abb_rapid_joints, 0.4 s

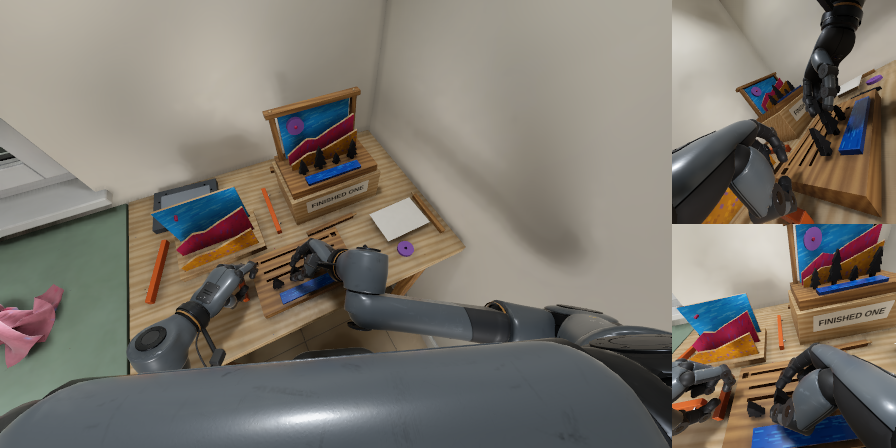R joints 13 42 -70 131 1 -56 105, 350 72 84, -17 67 -72, 97 0 -23, 10, tips 17 28 123, 25 64 125, 6 44 72, -13 41 63. L joints -48 40 -14 123 -63 7 84, 342 193 52, 42 -25 -88, -80 35 -48, 8, tips 17 -29 108, 25 -64 109, 6 -44 75, -13 -41 66. Torso joints 638. Base. Head -4 57. Camera 119 -5 639, 54 -4 -84, -8 -100 0
T_ROB_R: MoveAbsJ [12.9,41.6,-69.6,130.9,1.0,-55.9,104.8], vmax, fine, tool0;
T_ROB_R: g_MoveTo 9.5;
T_ROB_R: Set_thumb [16.9,28.2,123.4];
T_ROB_R: Set_index [25.1,64.4,124.6];
T_ROB_R: Set_middle [5.6,44.1,72.0];
T_ROB_R: Set_ring [-13.2,40.7,63.3];
T_ROB_L: MoveAbsJ [-47.9,39.8,-14.4,122.9,-63.3,7.4,84.3], vmax, fine, tool0;
T_ROB_L: g_MoveTo 8.1;
T_ROB_L: Set_thumb [17.3,-29.1,107.9];
T_ROB_L: Set_index [25.5,-63.9,109.0];
T_ROB_L: Set_middle [5.6,-43.5,74.7];
T_ROB_L: Set_ring [-13.1,-40.5,66.4];
Set_torso [638.3];
Set_base [0.0,0.0,0.0];
Set_head [-4.3,57.5];

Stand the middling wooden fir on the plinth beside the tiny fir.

T_ROB_R: MoveAbsJ [13.7,43.4,-65.0,134.8,2.0,-58.3,106.6], vmax, fine, tool0;
T_ROB_R: g_MoveTo 9.2;
T_ROB_R: Set_thumb [17.5,27.6,123.4];
T_ROB_R: Set_index [25.5,64.7,124.6];
T_ROB_R: Set_middle [5.6,43.8,74.9];
T_ROB_R: Set_ring [-13.2,40.3,66.3];
T_ROB_L: MoveAbsJ [-47.9,39.8,-14.4,123.0,-63.3,7.4,84.4], vmax, fine, tool0;
T_ROB_L: g_MoveTo 8.6;
T_ROB_L: Set_thumb [17.4,-29.2,107.9];
T_ROB_L: Set_index [25.8,-64.1,109.8];
T_ROB_L: Set_middle [5.6,-43.6,74.8];
T_ROB_L: Set_ring [-13.3,-40.5,66.6];
